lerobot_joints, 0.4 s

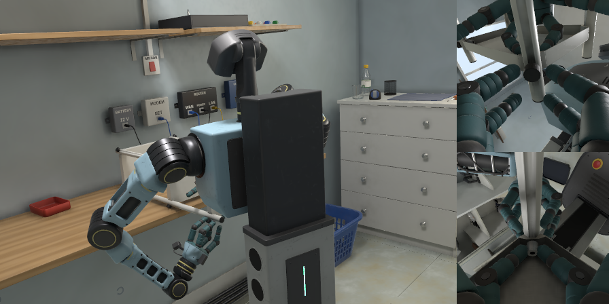R joints 110 23 -128 111 -22 44 -75, 282 34 836, -52 51 -68, 18 -71 -68, 112, tips 19 -92 115, 19 92 115, -19 12 132, -19 -13 132. L joints 39 39 -119 87 35 94 160, 236 57 800, 11 -71 70, -34 63 70, 25, tips 19 21 131, 19 -21 131, -19 -21 131, -19 20 131. Torso joints 593. Base. Camera -944 601 1346, 86 -46 -23, -48 -87 -8
{"right_j1.pos": 109.6, "right_j2.pos": 23.4, "right_j3.pos": -127.9, "right_j4.pos": 111.3, "right_j5.pos": -21.6, "right_j6.pos": 44.3, "right_j7.pos": -74.8, "right_grip.pos": 100, "right_thumb_x.pos": 18.5, "right_thumb_y.pos": -92.2, "right_thumb_z.pos": 115.0, "right_index_x.pos": 18.6, "right_index_y.pos": 92.3, "right_index_z.pos": 115.2, "right_middle_x.pos": -18.6, "right_middle_y.pos": 11.6, "right_middle_z.pos": 131.8, "right_ring_x.pos": -18.6, "right_ring_y.pos": -12.8, "right_ring_z.pos": 132.3, "left_j1.pos": 38.5, "left_j2.pos": 39.4, "left_j3.pos": -119.0, "left_j4.pos": 87.4, "left_j5.pos": 35.0, "left_j6.pos": 94.2, "left_j7.pos": 159.8, "left_grip.pos": 22, "left_thumb_x.pos": 18.6, "left_thumb_y.pos": 20.6, "left_thumb_z.pos": 131.3, "left_index_x.pos": 18.6, "left_index_y.pos": -20.6, "left_index_z.pos": 131.1, "left_middle_x.pos": -18.6, "left_middle_y.pos": -20.6, "left_middle_z.pos": 131.1, "left_ring_x.pos": -18.6, "left_ring_y.pos": 20.3, "left_ring_z.pos": 130.8, "t1.pos": 593.0, "forward.pos": 0.0, "left.pos": 0.0, "turn_left.pos": 0.0}

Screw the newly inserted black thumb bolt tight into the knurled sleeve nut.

{"right_j1.pos": 109.6, "right_j2.pos": 23.3, "right_j3.pos": -127.9, "right_j4.pos": 111.2, "right_j5.pos": -21.6, "right_j6.pos": 44.3, "right_j7.pos": -74.8, "right_grip.pos": 100, "right_thumb_x.pos": 18.5, "right_thumb_y.pos": -91.7, "right_thumb_z.pos": 114.9, "right_index_x.pos": 18.6, "right_index_y.pos": 91.6, "right_index_z.pos": 115.8, "right_middle_x.pos": -18.6, "right_middle_y.pos": -0.3, "right_middle_z.pos": 127.5, "right_ring_x.pos": -18.6, "right_ring_y.pos": -1.3, "right_ring_z.pos": 127.9, "left_j1.pos": 37.8, "left_j2.pos": 39.9, "left_j3.pos": -117.7, "left_j4.pos": 87.4, "left_j5.pos": 34.1, "left_j6.pos": 93.0, "left_j7.pos": 154.1, "left_grip.pos": 7, "left_thumb_x.pos": 18.6, "left_thumb_y.pos": 11.3, "left_thumb_z.pos": 131.3, "left_index_x.pos": 18.6, "left_index_y.pos": -12.2, "left_index_z.pos": 131.2, "left_middle_x.pos": -18.6, "left_middle_y.pos": -12.1, "left_middle_z.pos": 131.1, "left_ring_x.pos": -18.6, "left_ring_y.pos": 13.5, "left_ring_z.pos": 130.8, "t1.pos": 593.0, "forward.pos": 0.0, "left.pos": 0.0, "turn_left.pos": 0.0}
